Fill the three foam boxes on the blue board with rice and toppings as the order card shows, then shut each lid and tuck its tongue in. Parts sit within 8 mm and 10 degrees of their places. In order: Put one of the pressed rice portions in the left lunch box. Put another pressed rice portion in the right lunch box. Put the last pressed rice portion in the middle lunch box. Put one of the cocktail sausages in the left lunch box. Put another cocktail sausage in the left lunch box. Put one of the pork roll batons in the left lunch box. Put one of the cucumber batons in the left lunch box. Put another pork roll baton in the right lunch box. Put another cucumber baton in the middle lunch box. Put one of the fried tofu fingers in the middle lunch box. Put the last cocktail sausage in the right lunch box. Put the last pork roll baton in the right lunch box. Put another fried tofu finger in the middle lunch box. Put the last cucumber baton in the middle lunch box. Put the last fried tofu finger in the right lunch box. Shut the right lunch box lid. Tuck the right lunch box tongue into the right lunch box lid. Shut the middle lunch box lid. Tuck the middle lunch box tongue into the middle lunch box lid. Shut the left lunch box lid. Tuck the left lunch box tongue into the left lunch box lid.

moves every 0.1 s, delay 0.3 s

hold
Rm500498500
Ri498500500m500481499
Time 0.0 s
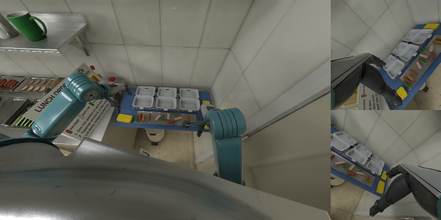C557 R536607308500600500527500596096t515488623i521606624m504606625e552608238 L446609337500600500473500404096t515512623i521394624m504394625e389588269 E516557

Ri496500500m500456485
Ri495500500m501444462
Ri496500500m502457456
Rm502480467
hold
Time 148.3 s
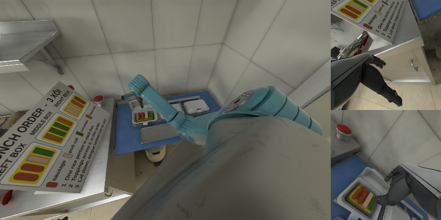C550 R463615366500600501481499598035t515512624i515581625m506543574e525603313 L412645231500600500574500433096t515512623i521394624m504394625e463600149 E452549

R501499493t500493500i500506500
R499488505i500506500
R497489515t500495500i500505500
R497498518
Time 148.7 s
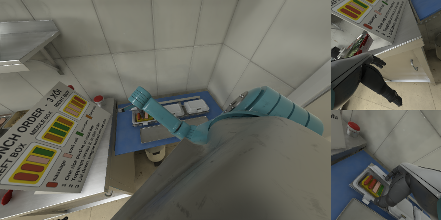C550 R465619353500600500481500598043t515507624i515586625m506543574e529607305 L412645231500600500574500433096t515512623i521394624m504394625e463600149 E452549

R497510517e501497508
R498519512e506500502
R500525498502500500500e512506491
R503527485504500501500
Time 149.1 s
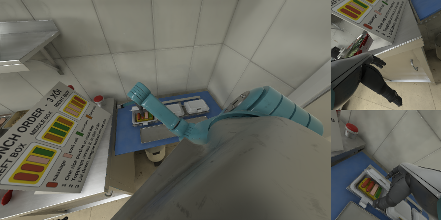C550 R464616357500600500481500598050t515502624i515591625m506543574e526606308 L412645231500600500574500433096t515512623i521394624m504394625e463600149 E452549

R504525482507500502500
R503522485509500502500
R502518489510500502500
R501515491511500502500
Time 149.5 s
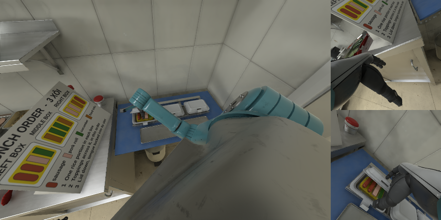C550 R464625358500600502481498598051t515502624i515591625m506543574e531607305 L412645231500600500574500433096t515512623i521394624m504394625e463600149 E452549

R502512493511500502500
R501511495510500502500
R501509497510500502500
R501508497510500502500
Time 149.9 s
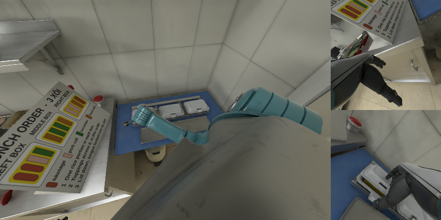C550 R465633353497599516481484597051t515502624i515591625m506543574e538610298 L412645231500600500574500433096t515512623i521394624m504394625e463600149 E452549

R501508497509500502500
R500506498507500501500
R500505499505500501500
R500503499503500501500
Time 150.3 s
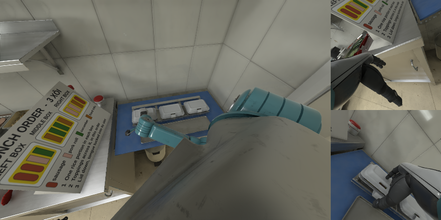C550 R466637352495595530482469593051t515502624i515591625m506543574e543611293 L412645231500600500574500433096t515512623i521394624m504394625e463600149 E452549

hold
hold
hold
hold
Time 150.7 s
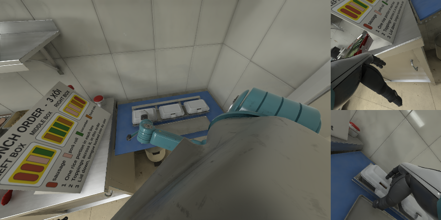C550 R466639351493592538482462591051t515502624i515591625m506543574e544611291 L412645231500600500574500433096t515512623i521394624m504394625e463600149 E452549

hold
hold
R501500501
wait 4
R499500501501500500500t500501500i500499500
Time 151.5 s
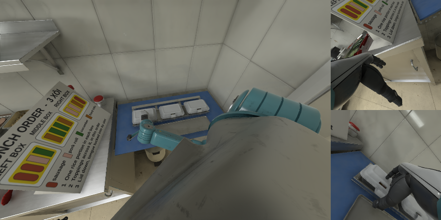C550 R466639352493592538482461591051t515502624i515591625m506543574e545611291 L412645231500600500574500433096t515512623i521394624m504394625e463600149 E452549

R498500502502500500500t500505500i500495500m501500499
R498499502t500502500i500497500m501500500
R498499503t500505500i500495500
R499498504499500500500t500505500i500495500m500500501
R499498504498500500500i500495500
R499497504498500500500t500499500i500495500
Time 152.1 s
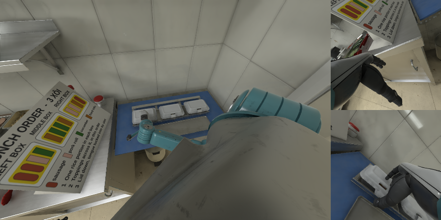C550 R465639352493592540482460590046t515505624i515588625m506543573e544611292 L412645231500600500574500433096t515512623i521394624m504394625e463600149 E452549

R499497504497500500500t500498500i500495500
R499497504496500499500i500495500
R500497504496500499500i500495500
R499497504i500495500
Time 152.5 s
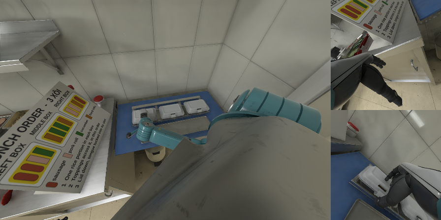C550 R465638354493593537482462591040t515508624i515582625m506543574e543611293 L412645231500600500574500433096t515512623i521394624m504394625e463600149 E452549

R499498503498500500500i500495500
R500499502i500495500
R500499502t500505500i500497500
Rt500510500i500494499m500500497
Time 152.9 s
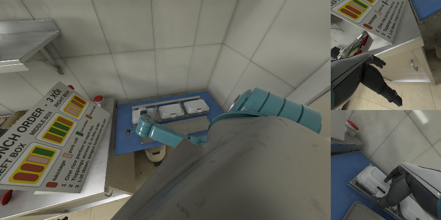C550 R464637355494594533482466592039t515506624i515576625m506543574e542611295 L412645231500600500574500433096t515512623i521394624m504394625e463600149 E452549

Rt501514499i501491498
Rm500500497
Rt501510499i501492499m500500497
Rt500507500m500500497
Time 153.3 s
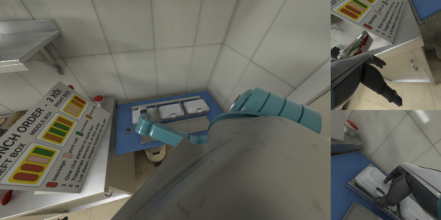C550 R464636356494595532482467593031t515511624i515571625m506543573e541610295 L412645231500600500574500433096t515512623i521394624m504394625e463600149 E452549

Rt500506500i500494500m500500497
Rt500503500i500496500m500500497
R500500499t500501500i500498500
R501495498t499494501i499508502m500500501e502499503
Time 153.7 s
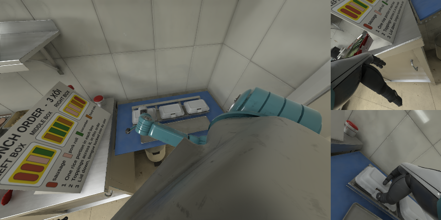C550 R464636356494594532482467593017t516521624i516563624m506543569e541610295 L412645231500600500574500433096t515512623i521394624m504394625e463600149 E452549

R501488494t499484501i499523502m500501504
R502482488t499479501i499530501m500500504
R500480479i500523499
R494478471500499500500t500491499m500500504e494502494
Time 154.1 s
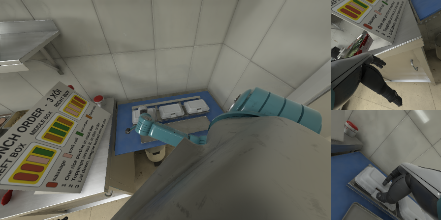C550 R465635355494594532482467593020t516520624i516566625m507543567e542610295 L412645231500600500574500433096t515512623i521394624m504394625e463600149 E452549

R487477465499498499500e487500501
R480478461498498499500e478500499
R477480461498498499500t500499500
R480484467
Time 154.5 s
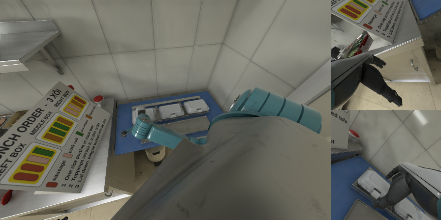C550 R463626346493594532481467593052t515501625i515592625m507543572e541611294 L412645231500600500574500433096t515512623i521394624m504394625e462600149 E452549

R486489477498499500500
R493495489
hold
R500500500
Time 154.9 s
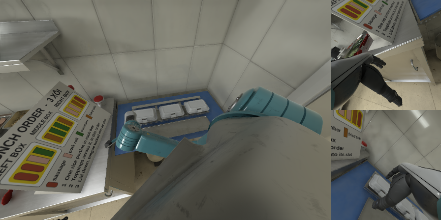C550 R455619331493595530479469593053t515500624i515593625m507544574e531611291 L412645231500600500574500433096t515512623i521394624m504394625e463600149 E452549

hold
hold
hold
hold
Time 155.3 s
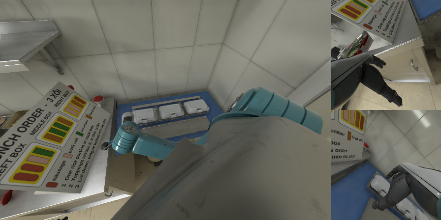C550 R454618329493596529478470593053t515500624i515593625m507544574e529611289 L412645231500600500574500433096t515512623i521394624m504394625e463600149 E452549

hold
hold
hold
hold
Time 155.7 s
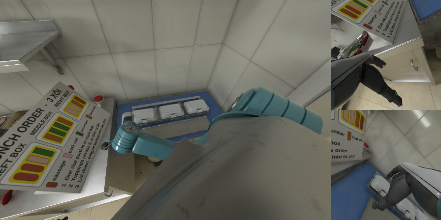C550 R454618329493596529478470593053t515500624i515593625m507544574e529611289 L412645231500600500574500433096t515512623i521394624m504394625e463600149 E452549

hold
hold
hold
hold
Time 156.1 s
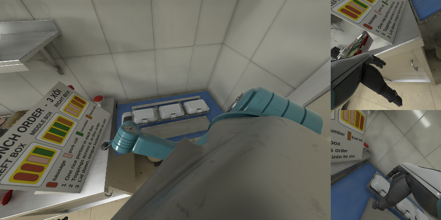C550 R454618329493596529478470593053t515500624i515593625m507544574e529611289 L412645231500600500574500433096t515512623i521394624m504394625e463600149 E452549

done
